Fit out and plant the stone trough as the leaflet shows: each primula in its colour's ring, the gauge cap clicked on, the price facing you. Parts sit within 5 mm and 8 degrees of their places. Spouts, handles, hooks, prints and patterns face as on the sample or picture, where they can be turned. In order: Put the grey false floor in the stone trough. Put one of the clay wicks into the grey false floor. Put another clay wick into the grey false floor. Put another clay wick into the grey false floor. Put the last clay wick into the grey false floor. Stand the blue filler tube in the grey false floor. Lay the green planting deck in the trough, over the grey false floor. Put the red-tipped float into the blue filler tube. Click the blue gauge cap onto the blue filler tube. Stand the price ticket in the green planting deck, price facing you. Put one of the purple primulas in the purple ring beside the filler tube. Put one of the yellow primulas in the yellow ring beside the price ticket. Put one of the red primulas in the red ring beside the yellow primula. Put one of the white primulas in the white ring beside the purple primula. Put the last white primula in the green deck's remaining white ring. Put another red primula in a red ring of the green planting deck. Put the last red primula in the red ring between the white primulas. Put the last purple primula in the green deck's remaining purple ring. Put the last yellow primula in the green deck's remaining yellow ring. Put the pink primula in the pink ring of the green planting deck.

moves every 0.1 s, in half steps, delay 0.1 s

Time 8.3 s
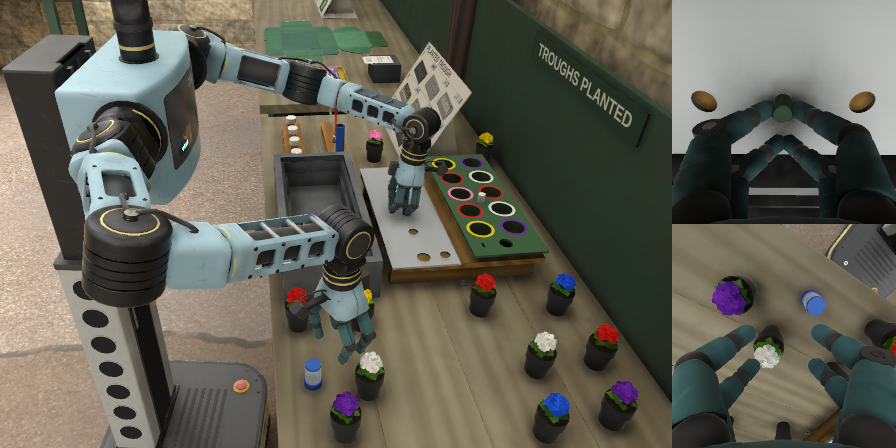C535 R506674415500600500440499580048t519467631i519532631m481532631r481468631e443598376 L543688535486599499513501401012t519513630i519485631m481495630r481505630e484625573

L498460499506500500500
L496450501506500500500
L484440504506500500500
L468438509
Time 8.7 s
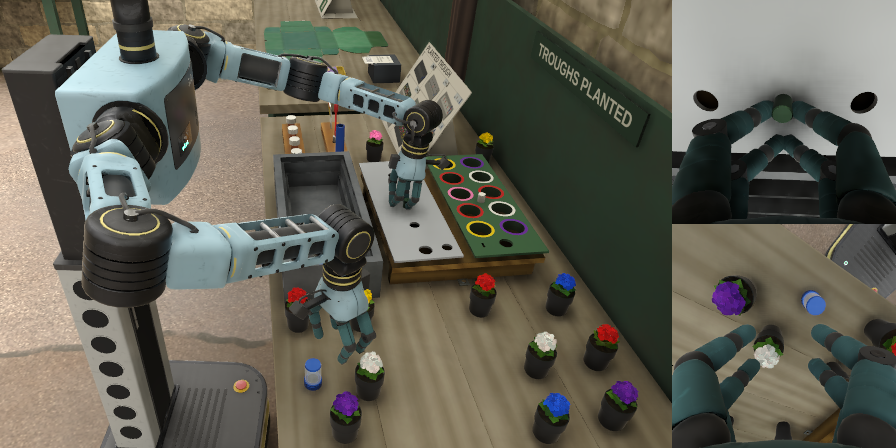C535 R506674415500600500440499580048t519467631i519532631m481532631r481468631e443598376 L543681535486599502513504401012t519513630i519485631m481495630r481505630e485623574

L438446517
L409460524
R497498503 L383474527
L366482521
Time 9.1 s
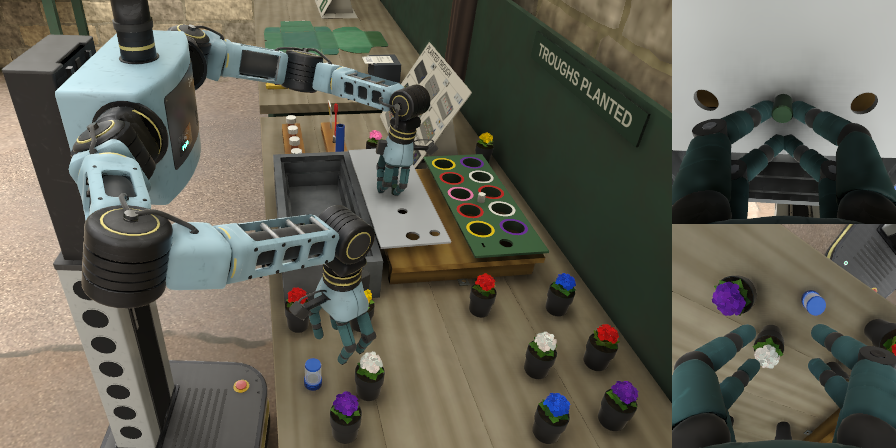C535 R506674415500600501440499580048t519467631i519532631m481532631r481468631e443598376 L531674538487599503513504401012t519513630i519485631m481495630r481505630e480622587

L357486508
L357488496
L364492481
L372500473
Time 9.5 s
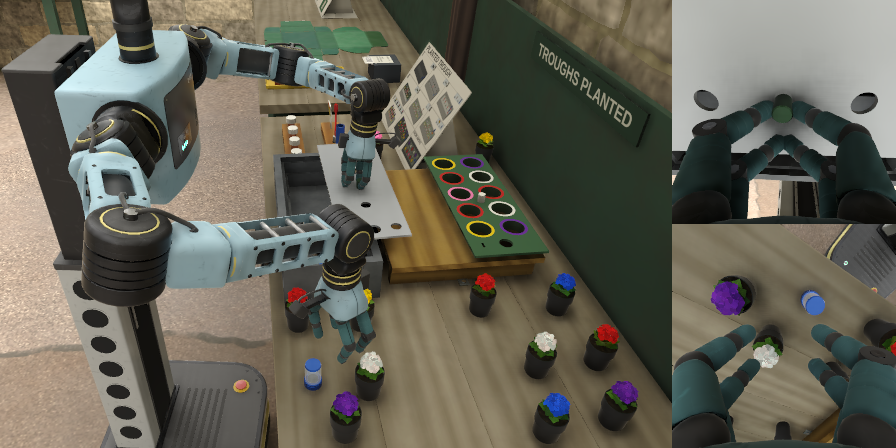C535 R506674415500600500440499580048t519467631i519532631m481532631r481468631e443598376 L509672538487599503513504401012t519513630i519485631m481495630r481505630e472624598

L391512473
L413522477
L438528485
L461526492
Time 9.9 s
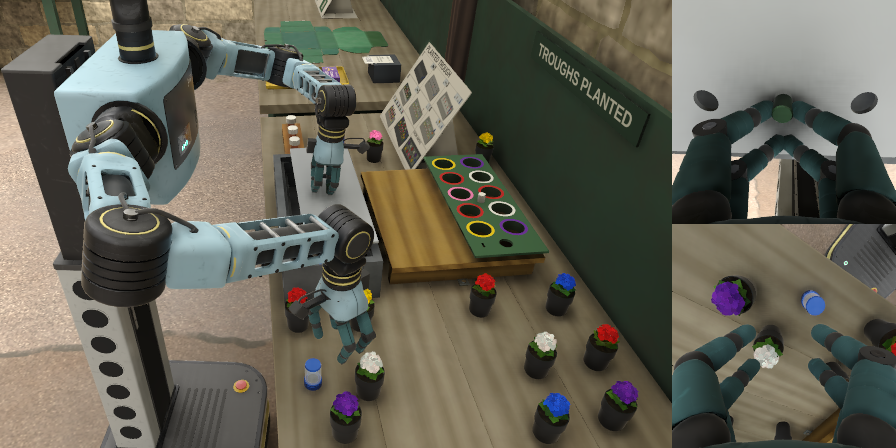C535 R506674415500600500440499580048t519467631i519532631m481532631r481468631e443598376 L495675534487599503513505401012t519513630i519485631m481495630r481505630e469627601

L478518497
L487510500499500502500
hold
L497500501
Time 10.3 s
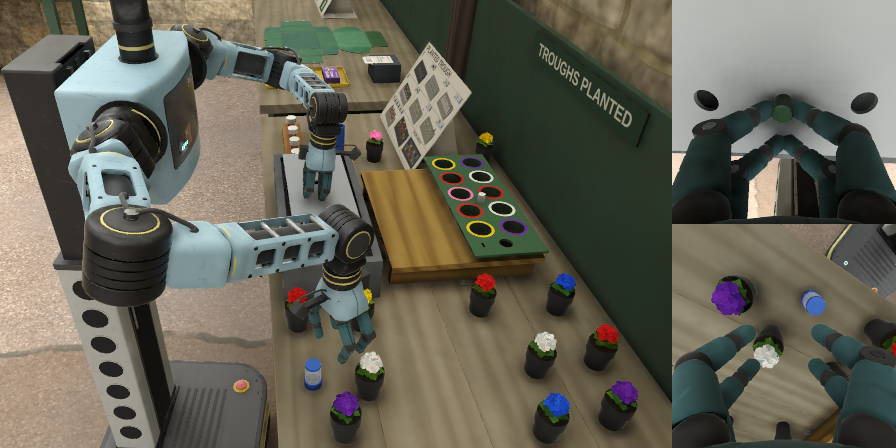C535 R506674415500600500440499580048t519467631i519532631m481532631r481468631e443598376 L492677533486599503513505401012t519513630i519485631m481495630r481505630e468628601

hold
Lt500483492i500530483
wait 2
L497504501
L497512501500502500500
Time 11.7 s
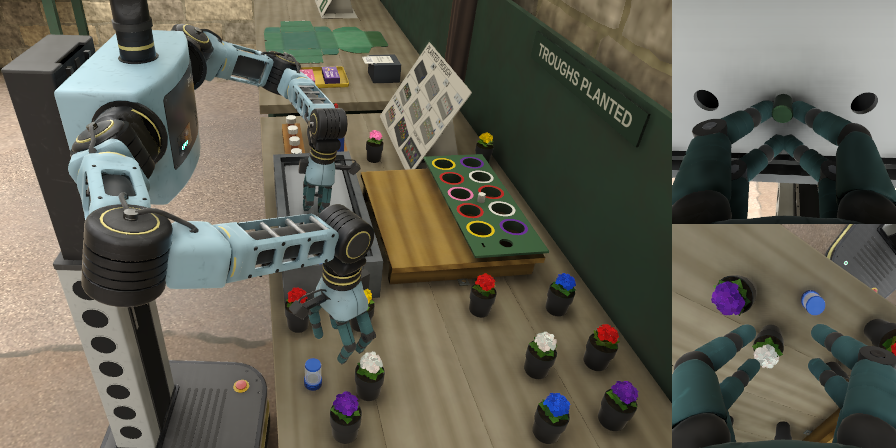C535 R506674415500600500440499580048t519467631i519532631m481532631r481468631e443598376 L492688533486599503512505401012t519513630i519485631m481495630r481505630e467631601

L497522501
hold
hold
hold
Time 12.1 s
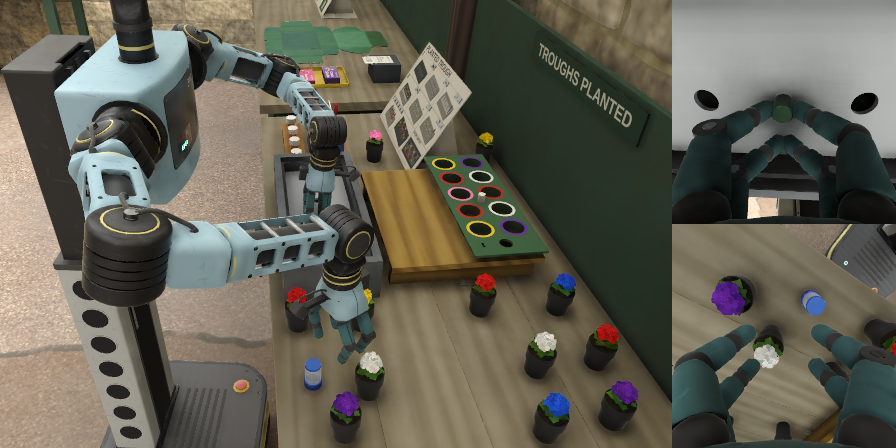C535 R506674415500600500440499580048t519467631i519532631m481532631r481468631e443598376 L492691533486599503512505401012t519513630i519485631m481495630r481505630e467632600

Lt500487495i500524488m500522487r500478487
Lt500495498i500509497m500508496r500492496
Lt500501500i500499500m500499500r500501500
Lt500503500i500497500m500497500r500503500
Lt500505500i500495500m500495500r500505500
Lt500513501i500488500m500483500r500517500
Lt500511501i500490500
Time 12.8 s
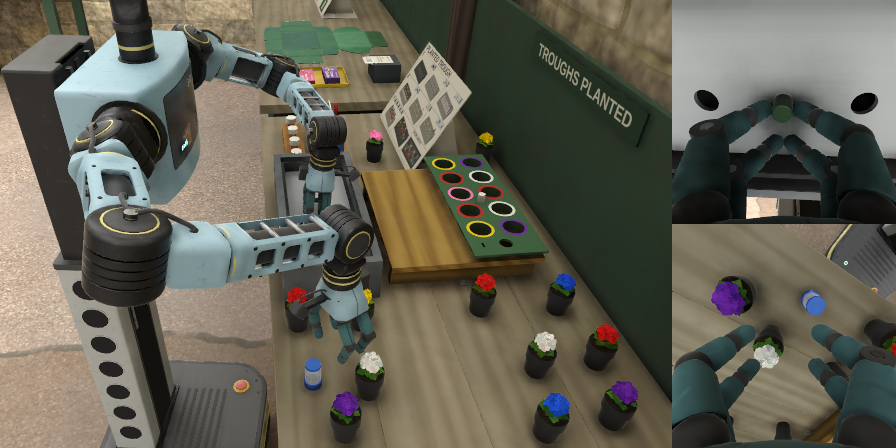C535 R506674415500600500440499580048t519467631i519532631m481532631r481468631e443598376 L492691533486599503512505401021t519517630i519480631m481490631r481510631e467632600

Lt500505501i500496500
Li500501500m500494500r500506500
hold
hold
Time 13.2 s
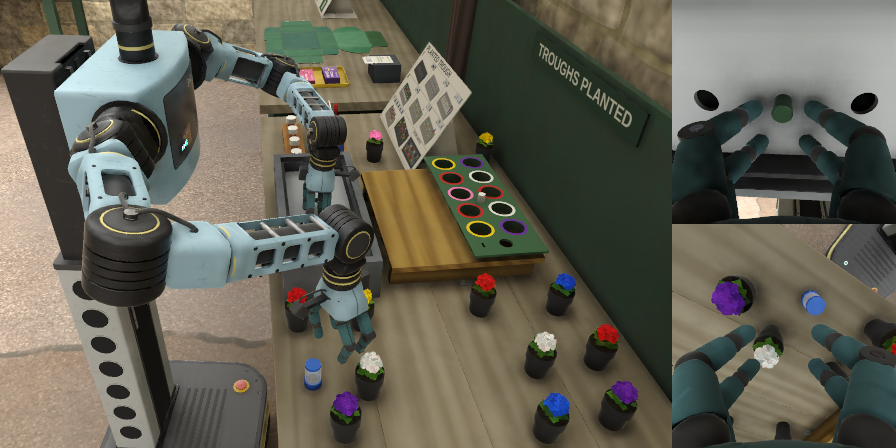C535 R506674415500600500440499580048t519467631i519532631m481532631r481468631e443598376 L492691533486599503512505401035t519525631i519475631m481476631r481524631e467632600

hold
L497498501
L497488501
L499476504
L497452510
L495432524498500499500
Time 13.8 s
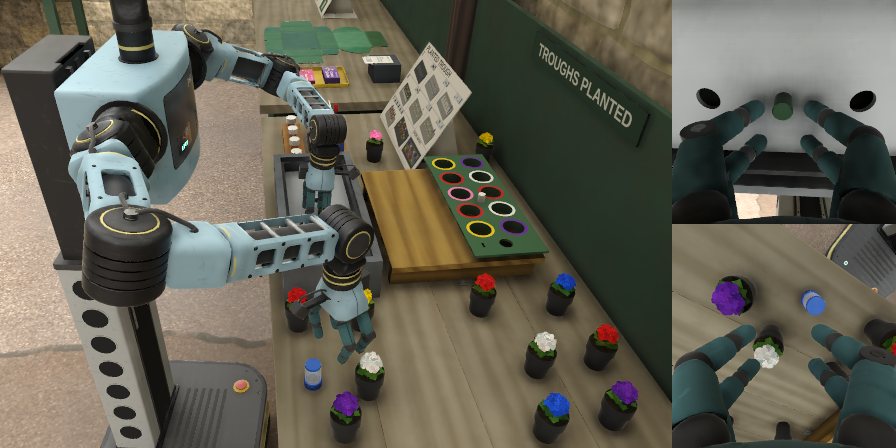C535 R506674415500600500440499580048t519467631i519532631m481532631r481468631e443598376 L492689533486599503512505401034t519525631i519475631m481475631r481524631e467631601

L488430559
L483440597499500497500
L477458627
L473472640501500498500
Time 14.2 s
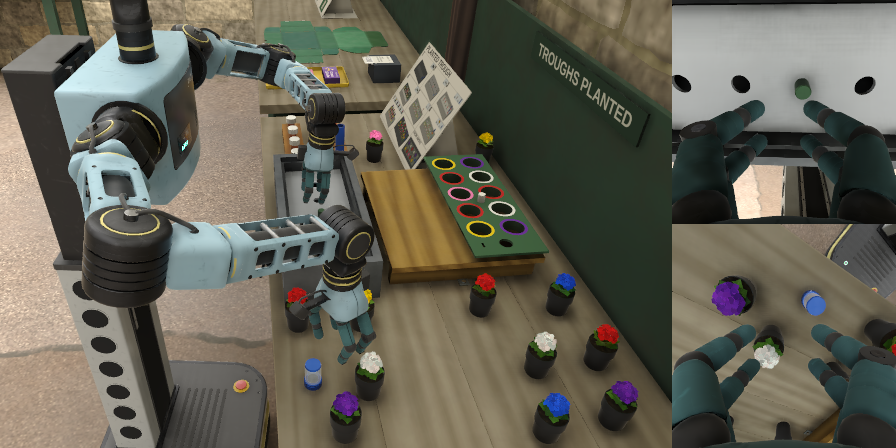C535 R506674415500600501440499580048t519467631i519532631m481532631r481468631e443598376 L491678543487599502512503401034t519525631i519475631m481475631r481525631e459624611

L473484647501500496500
L473490649501500496500
L473494647501500496500
L473496647501500496500
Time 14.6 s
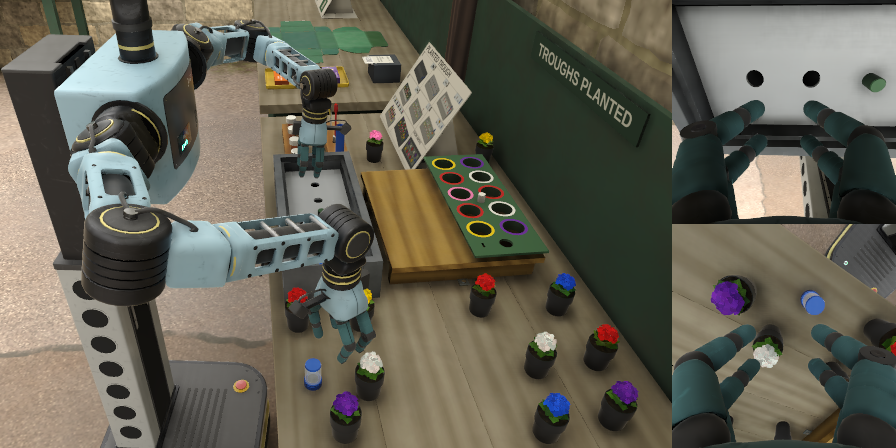C535 R506674415500600500440499580048t519467631i519532631m481532631r481468631e443598376 L487676564489599502512503401034t519525631i519475631m481475631r481525631e444616621

L473498647
L475498649499500496500
L473498649
L473498647499500496500
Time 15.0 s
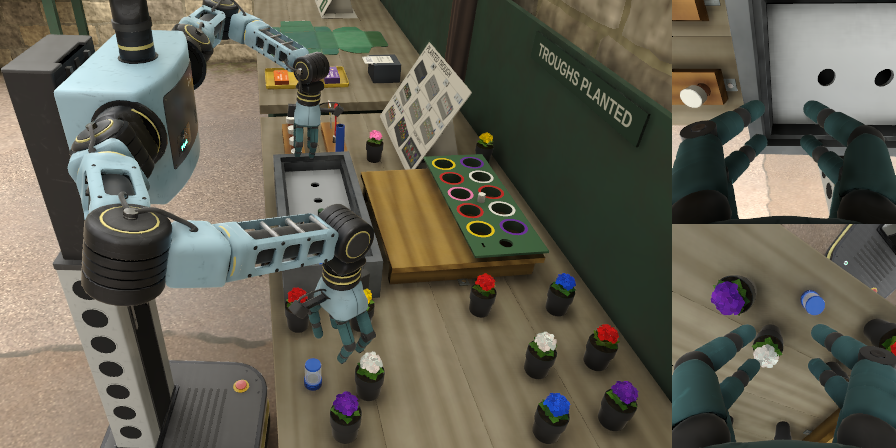C535 R506674415500600500440499580048t519467631i519532631m481532631r481468631e443598376 L483675590491600501512502401034t519525631i519475631m481475631r481525631e422600627

L473498647502500494500
L473498647e442464491
L473498647502500494500
L473500647
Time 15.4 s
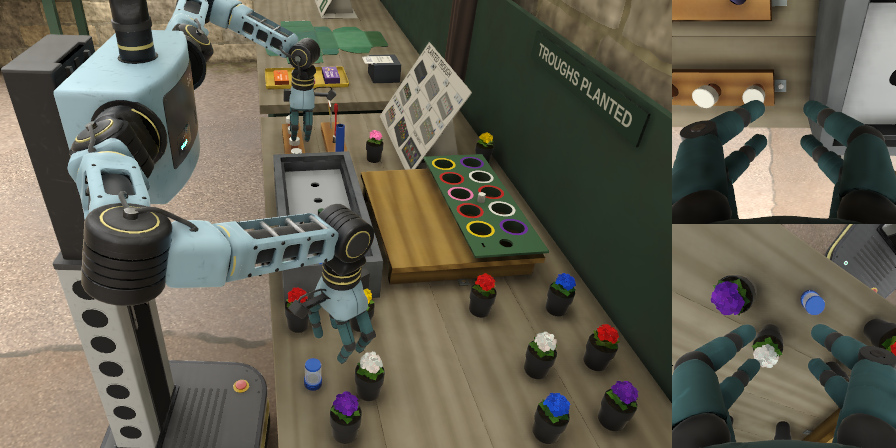C535 R506674415500600500440499580048t519467631i519532631m481532631r481468631e443597376 L479675614494600500512501401034t519525631i519475631m481475631r481525631e411592625

L473502647501500496500
L473502647501500496500
L473506647501498496500
L474512645501500496500
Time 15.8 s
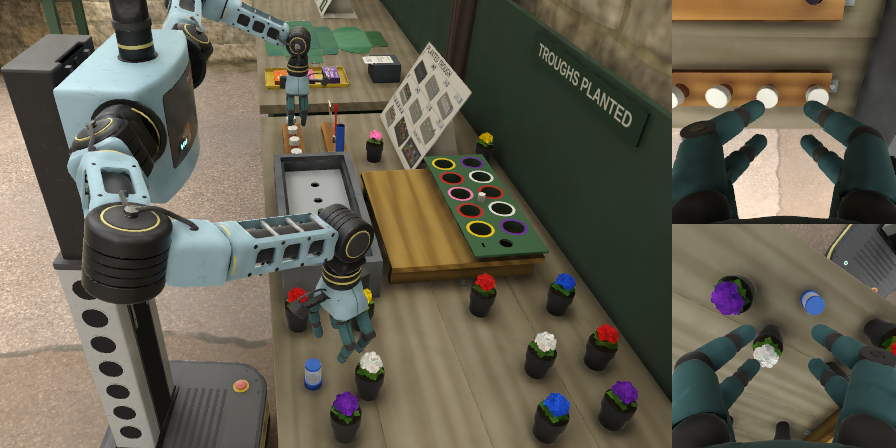C535 R506674416500600500440499580048t519467631i519532631m481532631r481468631e443597376 L476676638496600500512500401034t519525631i519475631m481475631r481525631e408591624

L475524643502500494500
L476536639
L477550627
L480560611503500497500
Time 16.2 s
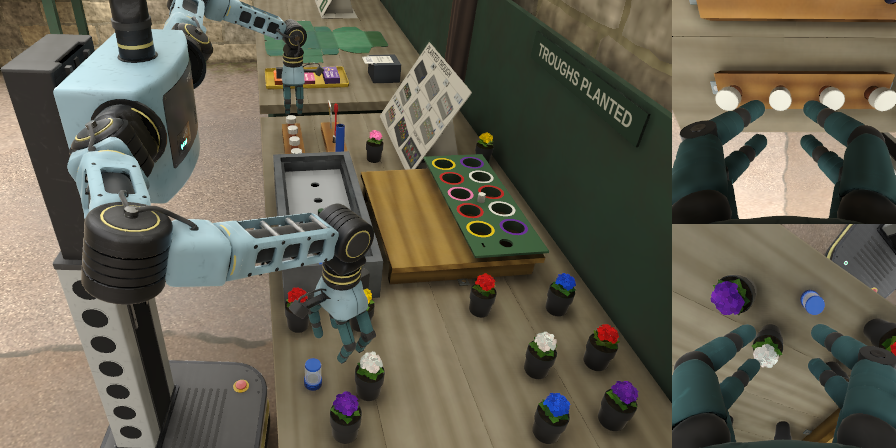C535 R506674416500600500440500580048t519467631i519532631m481532631r481468631e443597376 L472680661499600499513499401034t519525631i519475631m481475631r481525631e413595626

L485560583
L490550553
L494532527503500499500
hold
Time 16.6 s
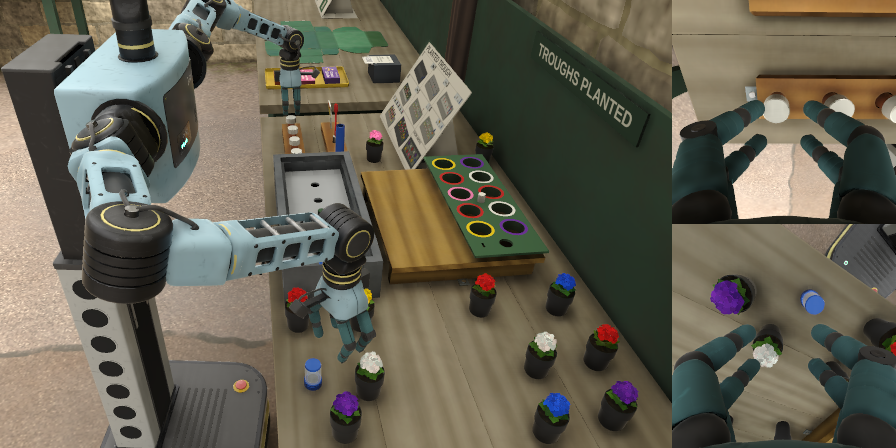C535 R506674416500600500440500580048t519467631i519532631m481532631r481468631e443597376 L469689674500600499513499401034t519525631i519475631m481475631r481525631e420601627

hold
hold
L499500497
hold
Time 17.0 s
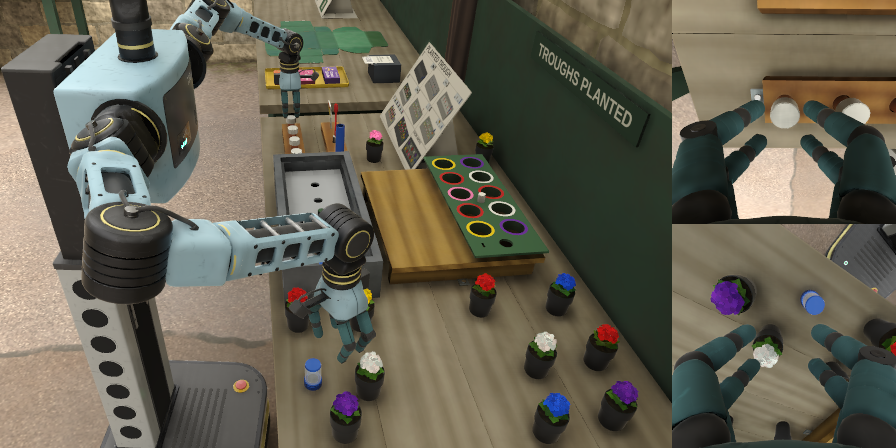C535 R506674416500600500440500580048t519467631i519532631m481532631r481468631e443597376 L469690675500600500513500401034t519525631i519475631m481475631r481525631e420601627

hold
hold
L499498496
L500498494
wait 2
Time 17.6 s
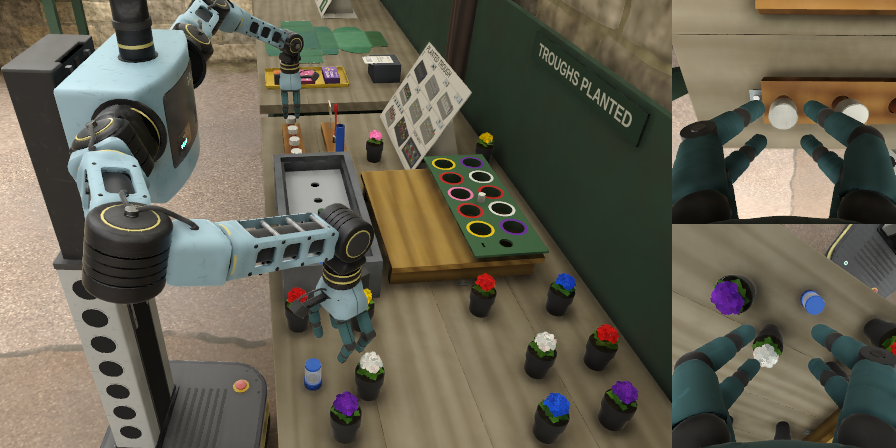C535 R506674416500600500440500580048t519467631i519532631m481532631r481468631e443597376 L470690675500600500513500401034t519525631i519475631m481475631r481525631e420601627

hold
L498510499t500495500i500505500m500504500r500496500
L497520501m500505500r500495500
L497528501t500494500i500505500
L498530499t500494500i500505500m500505500r500495500
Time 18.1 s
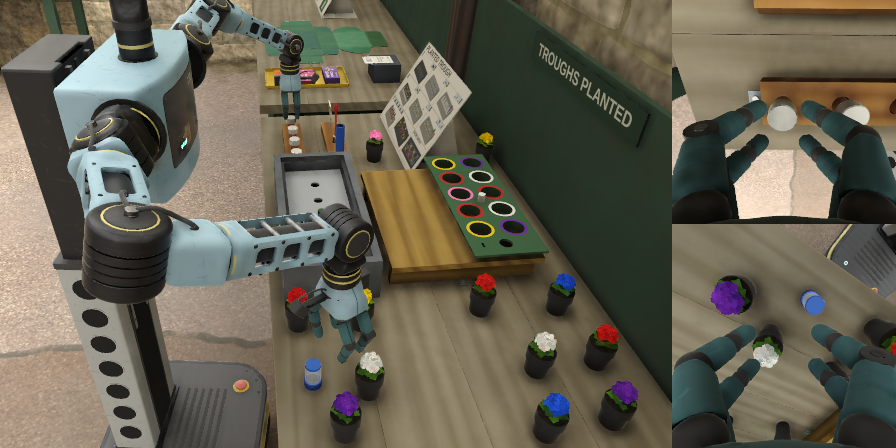C535 R506674416500600500440500580048t519467631i519532631m481532631r481468631e443597376 L469692675500600500513500401026t519521631i519479631m481479631r481521631e422602627

L498524499t500494500i500505500m500505500r500495500
L498516499t500494500i500505500m500505500
Lt500494500i500505500m500505500r500495500
Lt500494500i500505500m500505500r500495500
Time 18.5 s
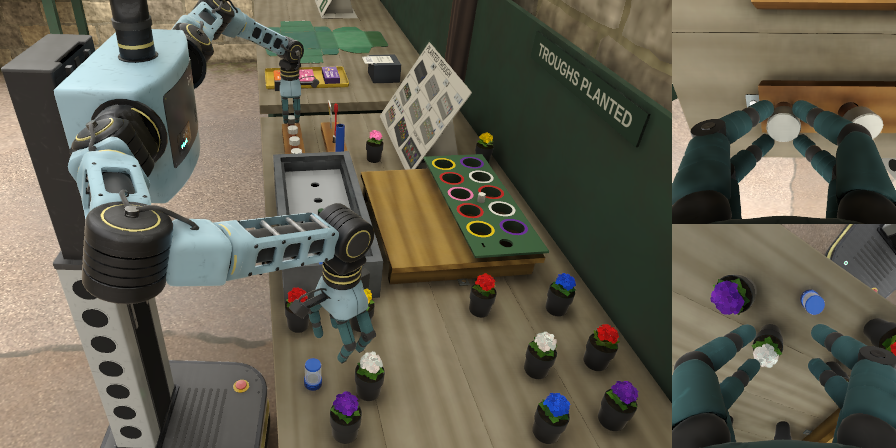C535 R506674416500600500440500580048t519467631i519532631m481532631r481468631e443597376 L470696675500600500513500401013t519513631i519484631m481484631r481516631e423604627

Lt500499500i500505500m500502500
L499498497i500501500m500499500r500495500
L499482497t500498499i500502499m500501500r500499500
L499462496t500493498i500506498m500507498r500496498
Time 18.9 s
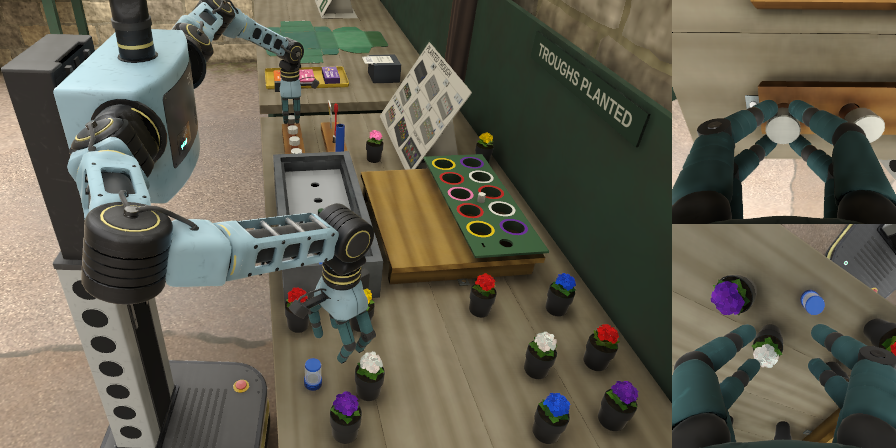C535 R506674416500600500440500580048t519467631i519532631m481532631r481468631e443597376 L470696675500600500513500401010t519512632i519486632m481485631r481512631e423604627

L501434484t500491496i500512495m500512495r500491496
L505412464t500491497i500513495m500513495r500489496e449462497
L509398436t500492496r500489495
L515396412t500491496i500513494m500512495r500489495
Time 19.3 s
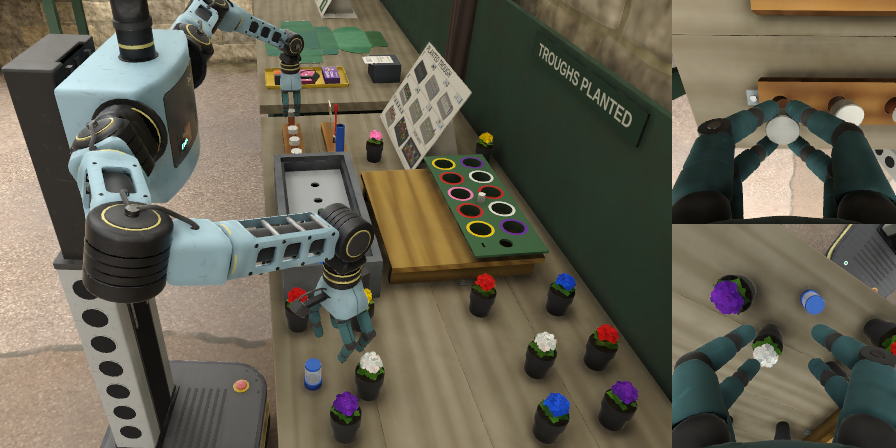C535 R506674416500600500440500580048t519467631i519532631m481532631r481468631e443597376 L470686672500600500513500401005t519509631i519488631m481488631r481511631e416598626

L519404393m500512495
L523416379
L526432368
L529448360e471484491
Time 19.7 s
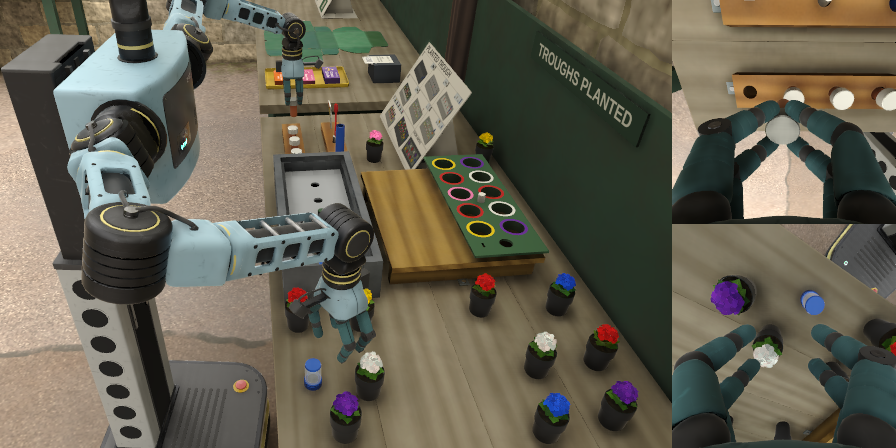C535 R506674416500600500440500580048t519467631i519532631m481532631r481468631e443598376 L474671655500600501513501401004t519508630i519488631m481488631r481510630e407590624

L528462356e485492495
L528474354
L527484351
L528492349
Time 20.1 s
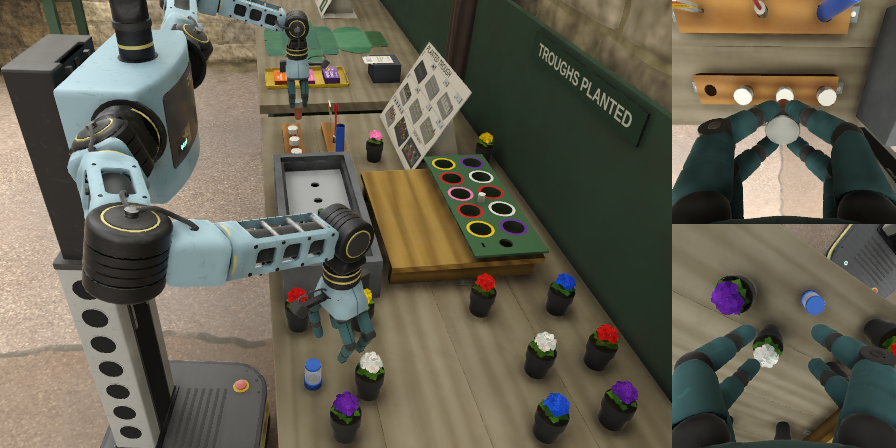C535 R506674416500600500440500580048t519467631i519532631m481532631r481468631e443597376 L478666635500600501513501401004t519508630i519488631m481488631r481510630e405589623

L530496348
L530500348496500499500
L530506350
L527512351
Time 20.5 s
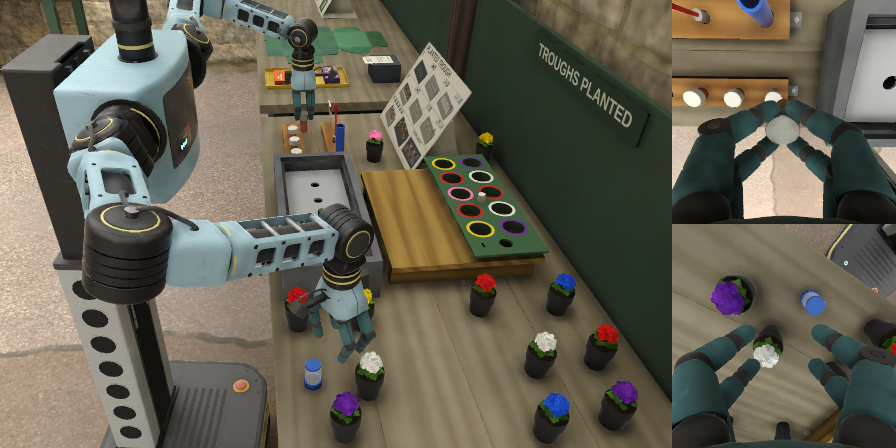C535 R506674415500600500440500580048t519467631i519532631m481532631r481468631e443597376 L484665609500600501513501401004t519508630i519488631m481488631r481510630e413592625

L527520351
L528530356t499493497i500511496m500510496r500491496
L526546368t499495498i500509497m500508497r500493497
L521558385
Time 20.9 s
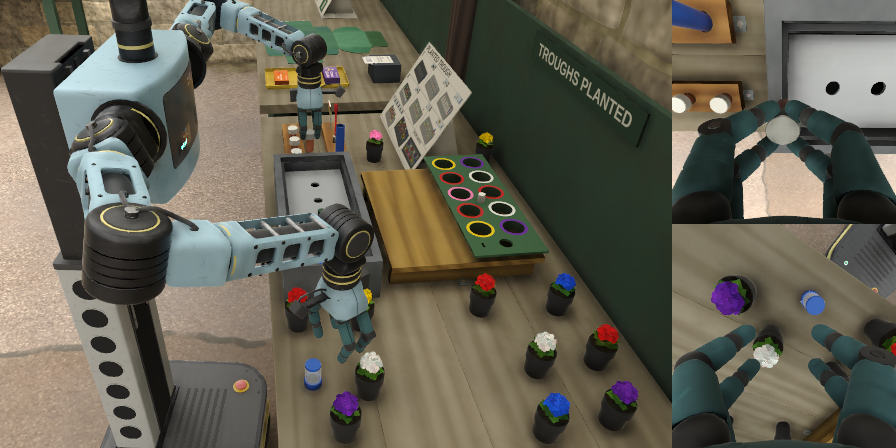C535 R506674415500600500440500580048t519467631i519532631m481532631r481468631e443597376 L488668588500600501513501401004t519508630i519488631m481488631r481510630e423600627

L514560414t500494498i500510496m500510497r500492497
L507552444t500492497i500512495m500511496r500490496
L503534471i500513494m500512494r500489495
L500518487
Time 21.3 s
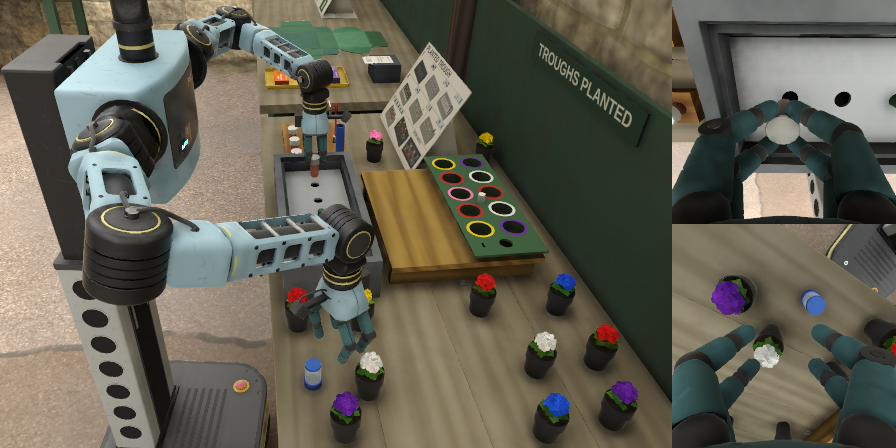C535 R506674415500600500440500580048t519467631i519532631m481532631r481468631e443597376 L492678572500600500513500401004t519509631i519488631m481488631r481511630e437612624

Lt499493497i500511495m500510496r500491496
Lt499494497i500509496m500508497r500493497
hold
Lt500494498i500509497
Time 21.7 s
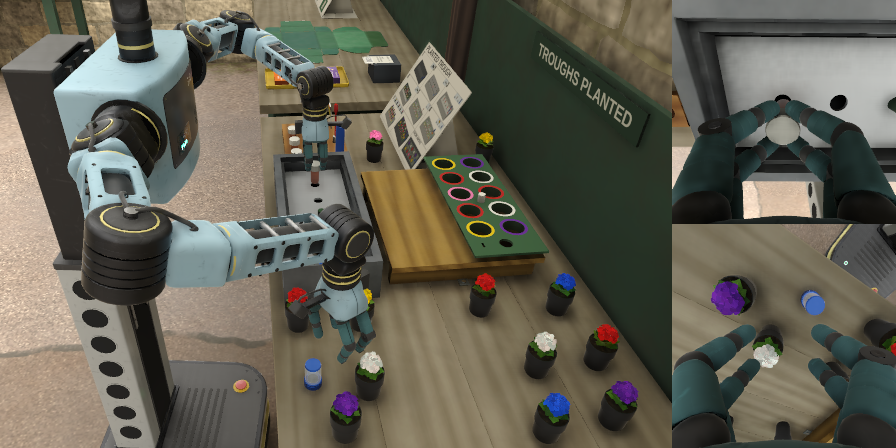C535 R506674415500600500440500580048t519467631i519532631m481532631r481468631e443597376 L492680571500600500513500401005t519509631i519488631m481488630r481511630e437613624

hold
hold
L497498501
L497498503
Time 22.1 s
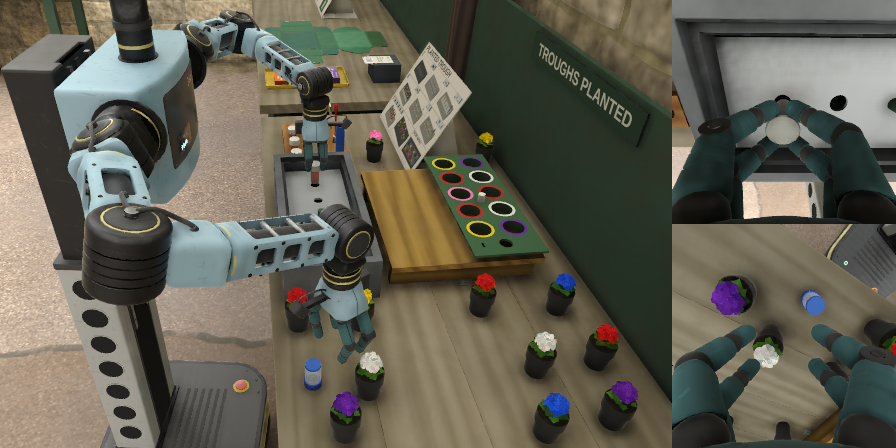C535 R506674415500600500440499580048t519467631i519532631m481532631r481468631e443597376 L492680571500600500513500401005t519509631i519488631m481488630r481511630e437613624

hold
hold
hold
L498508499502500501500
L501518498504500499500
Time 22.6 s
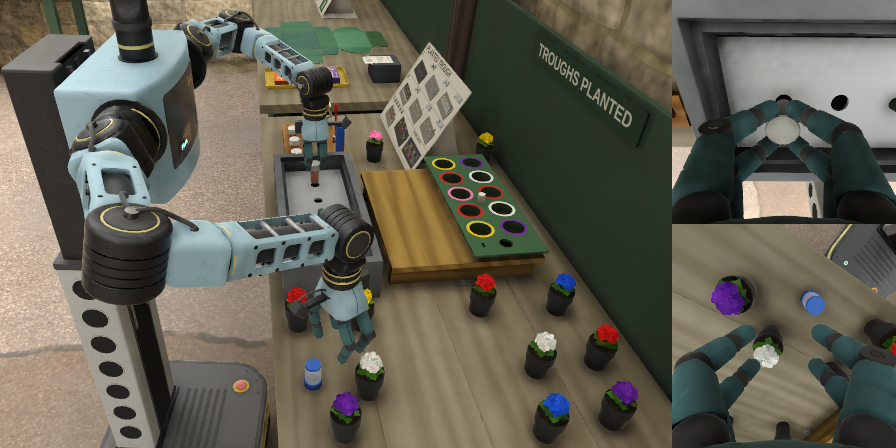C535 R506674415500600500440499580048t519467631i519532631m481532631r481468631e443597376 L492680571500600500513500401005t519509631i519488631m481488630r481511630e437612624

L501530498
L500536500
L498542499
L498542499
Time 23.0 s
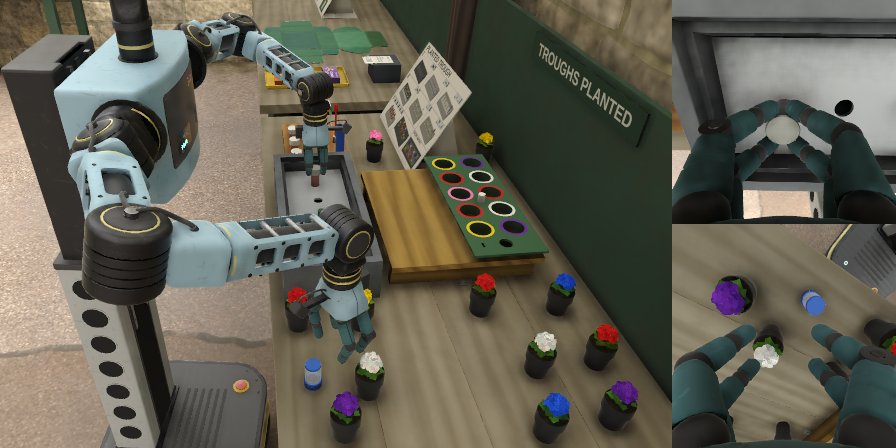C535 R506674415500600500440499580048t519467631i519532631m481532631r481468631e443597376 L492685571500600502513502401005t519509631i519488631m481488630r481511630e439615623

L496540501
L497534501i500509496
L498522499
L498512499
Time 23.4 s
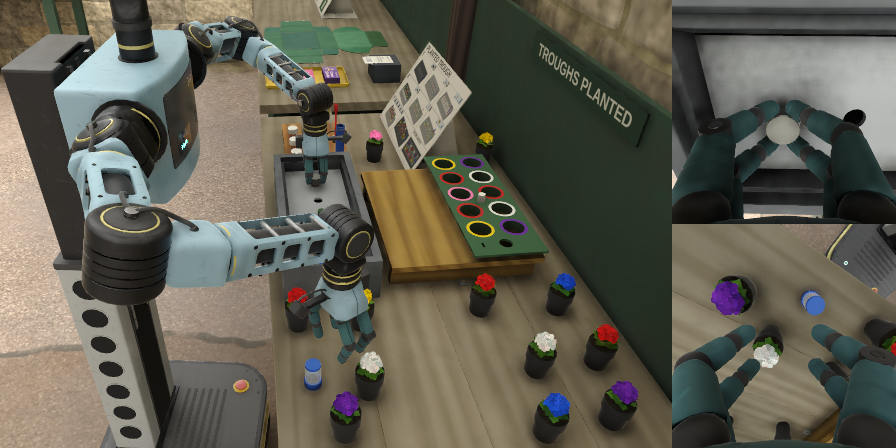C535 R506674415500600500440499580048t519467631i519532631m481532631r481468631e443597376 L492691571500600502513502401005t519509631i519488631m481488630r481511630e439617623

hold
hold
hold
Lt499499498i500504497m500504498r500498498
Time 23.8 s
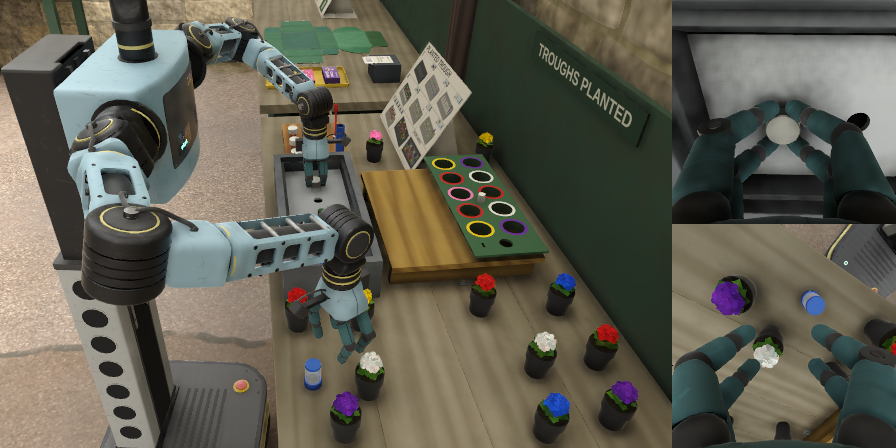C535 R506674415500600500440499580048t519467631i519532631m481532631r481468631e443597376 L492692571501600502513502401005t519509631i519488631m481488630r481511630e439617623

Lt499509500i500494500m500494500r500507500
Lt500515500i500488500m500488500r500513500
Lt500515501i500487501m500487501r500514501
Lt500513500r500513501
